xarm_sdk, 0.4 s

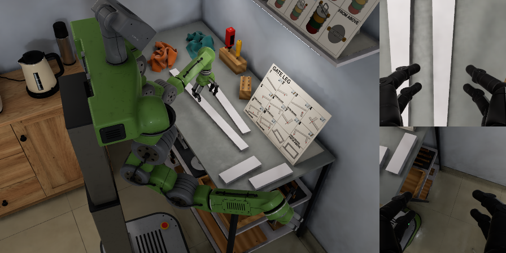R 501 -363 190, 43 25 -87, 49 -87 0, 100, tips 18 -58 146, 18 58 147, -18 58 147, -18 -58 147. L 494 451 91, 0 0 -100, -98 -22 0, 75, tips 18 46 146, 18 -45 146, -18 -45 146, -18 45 146. Base. Camera -56 -959 1463, 21 65 -73, 95 -32 -1
right.set_servo_cartesian([500.9, -363.4, 190.1, -179.9, -29.9, 29.6])
right.set_gripper_position(671)
right.move_thumb(18.4, -58.0, 146.5)
right.move_index(18.4, 57.6, 146.8)
right.move_middle(-18.4, 57.6, 146.8)
right.move_ring(-18.4, -57.8, 146.8)
left.set_servo_cartesian([494.1, 451.3, 90.9, 179.9, -0.2, -77.3])
left.set_gripper_position(506)
left.move_thumb(18.4, 45.7, 146.4)
left.move_index(18.4, -45.4, 146.3)
left.move_middle(-18.4, -45.4, 146.3)
left.move_ring(-18.4, 45.4, 146.3)
base.move(0.0, 0.0, 0.0)

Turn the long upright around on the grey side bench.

right.set_servo_cartesian([501.1, -363.4, 190.0, -179.8, -29.9, 29.6])
right.set_gripper_position(672)
right.move_thumb(18.4, -58.2, 147.1)
right.move_index(18.4, 57.5, 146.9)
right.move_middle(-18.4, 57.5, 146.9)
right.move_ring(-18.4, -58.5, 146.9)
left.set_servo_cartesian([495.5, 451.5, 41.3, 180.0, 0.3, -77.8])
left.set_gripper_position(324)
left.move_thumb(18.4, 28.2, 144.4)
left.move_index(18.4, -22.4, 143.3)
left.move_middle(-18.4, -22.4, 143.3)
left.move_ring(-18.4, 22.4, 143.3)
